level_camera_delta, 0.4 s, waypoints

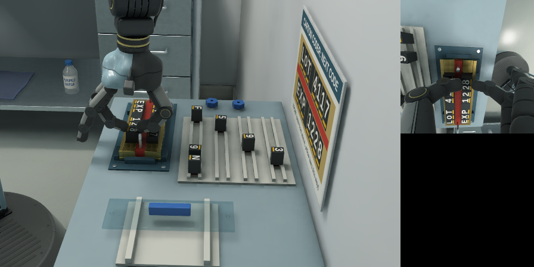R -128 520 868, -6 100 -1, -100 -6 2, 16, tips 0 -21 158, 30 94 176, 0 18 160, -30 94 176. Base. Camera 572, 1 52 85, 100 -2 0

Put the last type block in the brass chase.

R498509499500500495486t500505497i500500500m500493496r500500500 B499500500
